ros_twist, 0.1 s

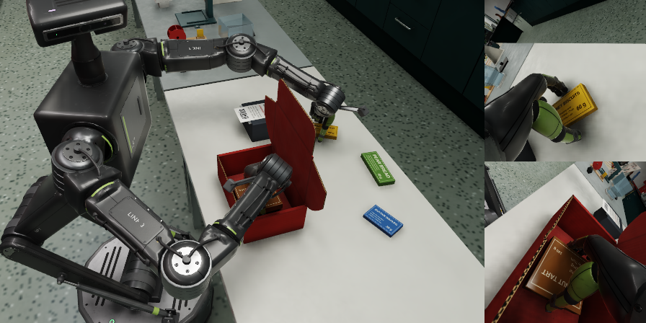R 417 -63 31, 7 3 -100, -36 93 1, 96, tips 16 -14 122, 21 110 122, 4 107 125, -12 107 121, -28 100 104. L 628 254 14, -10 3 -99, -18 -98 -1, 77, tips 15 -1 124, 24 -93 126, 6 -93 125, -10 -40 66, -21 -39 60. Base. Camera 412 -792 866, -3 72 -70, 100 5 1

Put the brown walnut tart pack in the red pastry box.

right_twist: {linear: {x: -0.003, y: 0.004, z: -0.016}, angular: {x: 0.00, y: 0.00, z: 0.00}}
right_gripper: {position: 0.093}
right_thumb: {thumb_x: 0.000, thumb_y: 0.000, thumb_z: 0.000}
right_index: {index_x: 0.000, index_y: 0.000, index_z: 0.000}
right_middle: {middle_x: 0.000, middle_y: 0.000, middle_z: 0.000}
right_ring: {ring_x: -0.006, ring_y: -0.011, ring_z: 0.001}
right_little: {little_x: 0.000, little_y: 0.000, little_z: 0.000}
left_twist: {linear: {x: 0.000, y: 0.000, z: 0.000}, angular: {x: 0.00, y: 0.00, z: 0.00}}
left_gripper: {position: 0.076}
left_thumb: {thumb_x: 0.000, thumb_y: 0.000, thumb_z: 0.000}
left_index: {index_x: 0.000, index_y: 0.000, index_z: 0.000}
left_middle: {middle_x: 0.000, middle_y: 0.000, middle_z: 0.000}
left_ring: {ring_x: 0.000, ring_y: 0.000, ring_z: 0.000}
left_little: {little_x: 0.000, little_y: 0.000, little_z: 0.000}
cmd_vel: {linear: {x: 0.000, y: 0.000}, angular: {z: 0.00}}
